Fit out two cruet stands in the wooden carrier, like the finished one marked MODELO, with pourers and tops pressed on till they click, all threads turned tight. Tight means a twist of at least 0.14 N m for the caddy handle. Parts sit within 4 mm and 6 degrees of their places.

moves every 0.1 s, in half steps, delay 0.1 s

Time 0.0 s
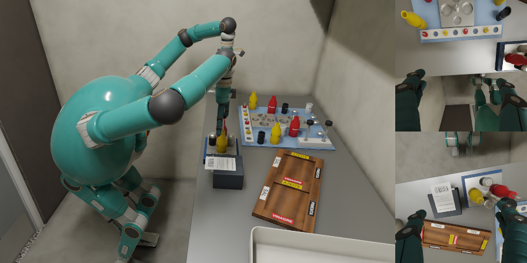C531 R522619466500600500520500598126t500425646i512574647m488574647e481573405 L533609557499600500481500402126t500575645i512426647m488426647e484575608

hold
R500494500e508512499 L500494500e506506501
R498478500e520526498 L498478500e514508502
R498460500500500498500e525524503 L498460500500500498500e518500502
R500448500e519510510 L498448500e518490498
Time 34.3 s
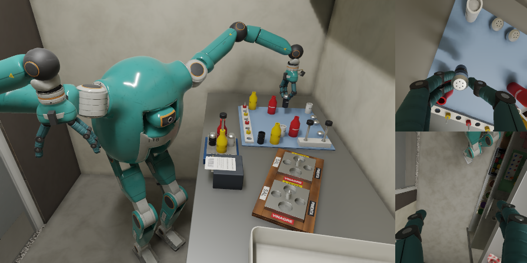C531 R413601396500600499598500521126t500425646i512574647m488574647e345570414 L618642575500600500531500405021t500519644i512482646m488481646e548562588

L450478391500506500500
L450486387500508500500
L454488387500508502500e513512494
L458490384498506502500
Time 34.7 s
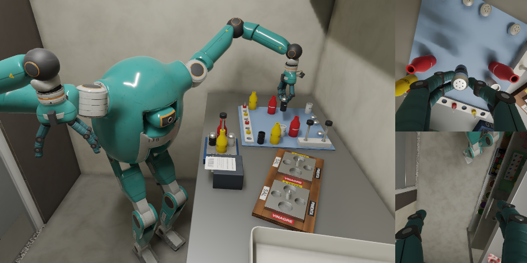C531 R413601396500600499598500521126t500425646i512574647m488574647e345570414 L608637552500600500526500403020t500519644i512482646m488481646e546558588

L465488379498506500500
L473488380498506500500
L479488380498506500500
L487490377500508502500
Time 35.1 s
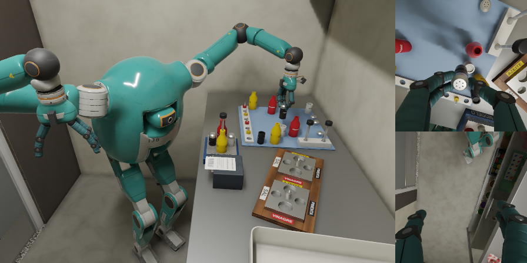C531 R413601396500600499598500521126t500425646i512574647m488574647e345570414 L601634527500600500521500402020t500519644i512482646m488481646e554565584

L497490377500508502500
L507490378498506500500e567576403
L511488378498506500500
L515488377500506500500
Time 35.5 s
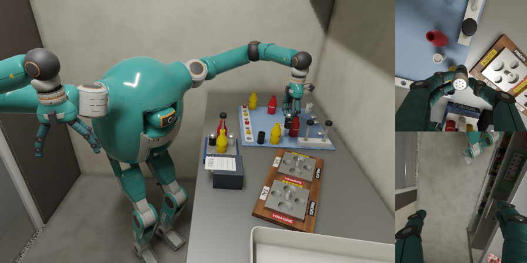C531 R414601396500600499598500521126t500425646i512574647m488574647e345570414 L600632500499600500516500401020t500519644i512482646m488481646e570583568

L521492378500506500500
L524500380500508500500
L522510384500508500500e503502379
L520528399500506498500
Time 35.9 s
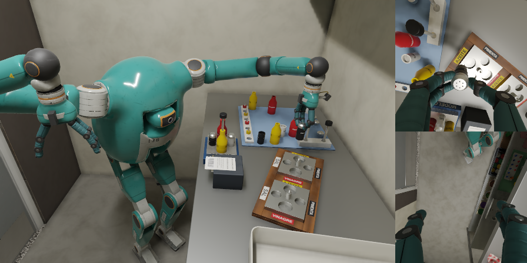C531 R413601396500600499598500521126t500425646i512574647m488574647e345570414 L605630474498600500511500401020t500519644i512482646m488481646e577591540

L518542419498504498500
L512558446498504498500
L509560471
L504550487
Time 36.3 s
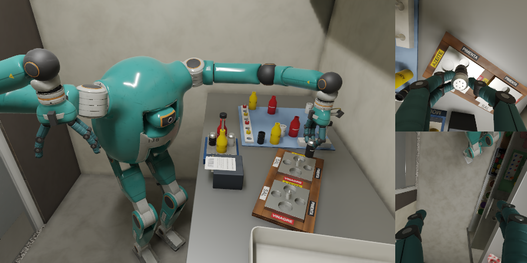C531 R413601396500600499598500521126t500425646i512574647m488574647e345570414 L608638456499600500507500400020t500519644i512482646m488481646e576593521

L501534496
L500518500
L500508500
hold
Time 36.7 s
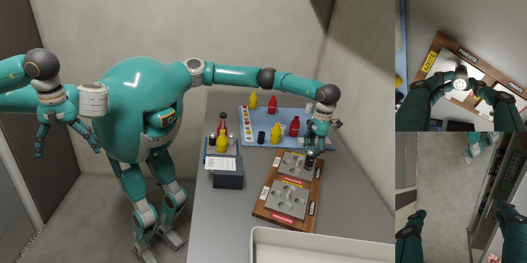C531 R413601396500600499598500521126t500425646i512574647m488574647e345570414 L609646454499600500507500400020t500519644i512482646m488481646e576597520

L500500500
hold
hold
L502504498504500501500
L502510498508500501500
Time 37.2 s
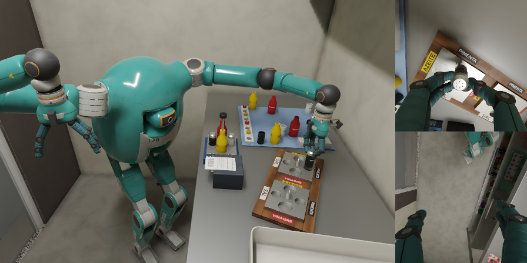C531 R413601396500600499598500521126t500425646i512574647m488574647e345570414 L609646454499600500507500400020t500519644i512482646m488481646e576597521

L502512498
L502512498504500500500
L500512500
L500512500
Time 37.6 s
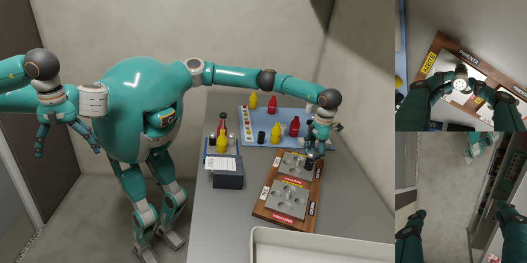C531 R413601396500600499598500521126t500425646i512574647m488574647e345570414 L609649454499600504507504400020t500519644i512482646m488481646e575598517

L500514502
L500514500t500460474i500534482m500537480
L500512500
L500512500
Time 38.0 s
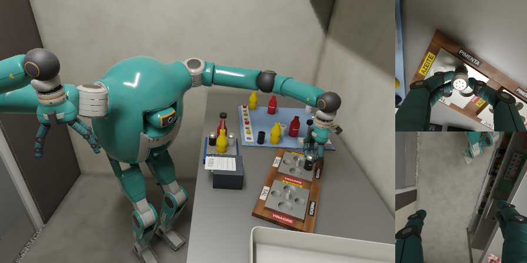C531 R413601396500600499598500521126t500425646i512574647m488574647e345570414 L609652454499600504507504400020t500519644i512482646m488481646e575599517

L500510500
L500506500
hold
L500502500
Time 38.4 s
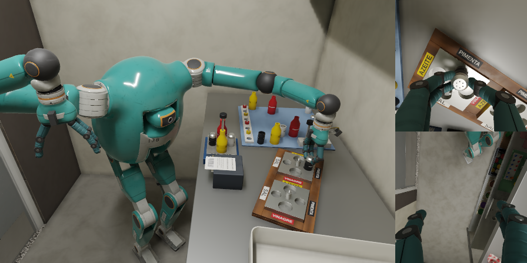C531 R413601396500600499598500521126t500425646i512574647m488574647e345570414 L609654454499600504507504400020t500519644i512482646m488481646e575600517

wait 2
L500500500t500478490i500519493m500520492
L500498500t500500501i500501500m500501500
Lt500501500i500499500m500499500
Lt500502500i500498500m500498500
Lt500502499i500497499m500497499
Lt500503500i500497500m500497500
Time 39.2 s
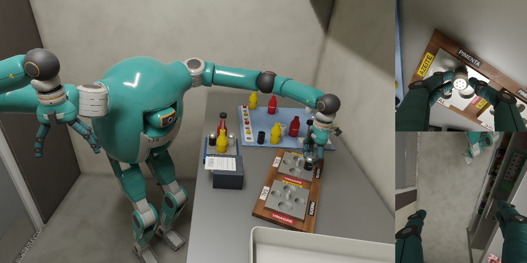C531 R413601396500600499598500521126t500425646i512574647m488574647e345570414 L609653454499600504507504400026t500522645i512480646m488479647e575600517

Lt500502500i500497500m500497500
Lt500501500
L500498500i500498500m500498500
L500482500t500502501i500498500m500498500
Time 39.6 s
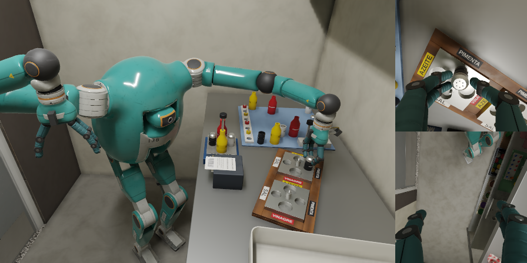C531 R413601396500600499598500521126t500425646i512574647m488574647e345570414 L609653454499600504507504400031t500524644i512476646m488475647e575600517

L500464502t500503501i500497500m500497500
L503462524t500503501m500498500
L506470552500498500500
L510484579500496500500t500502500
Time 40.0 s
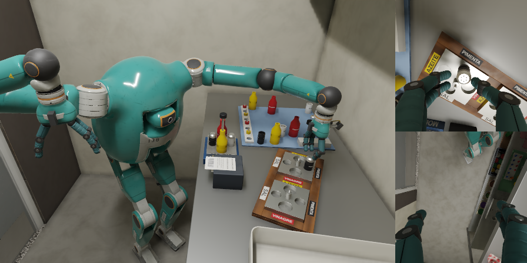C531 R413601396500600499598500521126t500425646i512574647m488574647e345570414 L610647457499600504507504400037t500527645i512474646m488473647e575597519

L511494593500494500500
L511502589
L509506575500496502500
L506510552
